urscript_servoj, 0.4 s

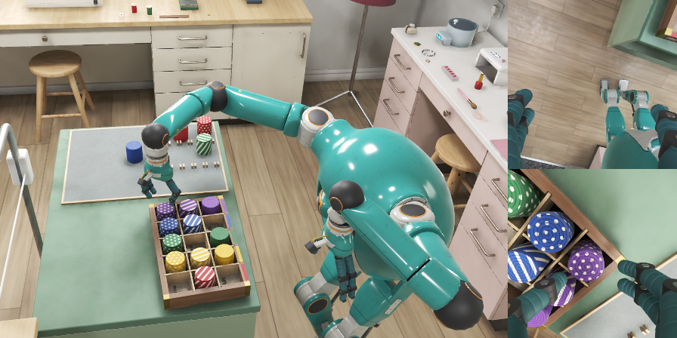R joints 111 70 -71 85 -83 98 -87, 570 -284 117, -4 -5 -100, 60 -80 2, 56, tips 0 -37 145, 12 36 147, -12 36 147. L joints 117 94 -48 130 -53 106 -18, 330 251 248, -1 -1 -100, 0 -100 1, 126, tips 0 75 145, 12 -74 147, -12 -74 147. Torso joints 378. Base. Camera 915 924 1242, -37 -68 -63, -90 43 6
servoj([1.9313, 1.2273, -1.2446, 1.4762, -1.4531, 1.7124, -1.5110]) # right
rq_move(142) # right
set_thumb([0.000, -0.037, 0.145]) # right
set_index([0.012, 0.036, 0.147]) # right
set_middle([-0.012, 0.036, 0.147]) # right
servoj([2.0372, 1.6426, -0.8335, 2.2712, -0.9224, 1.8584, -0.3091]) # left
rq_move(0) # left
set_thumb([0.000, 0.075, 0.145]) # left
set_index([0.012, -0.074, 0.147]) # left
set_middle([-0.012, -0.074, 0.147]) # left
set_torso([0.378])
set_base([0.000, 0.000, 0.0000])

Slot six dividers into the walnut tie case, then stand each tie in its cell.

servoj([1.8634, 1.4427, -1.2434, 1.4820, -1.4364, 1.5979, -1.4403]) # right
rq_move(140) # right
servoj([2.0380, 1.6421, -0.8334, 2.2708, -0.9222, 1.8597, -0.3086]) # left
set_base([0.000, 0.000, 0.0001])
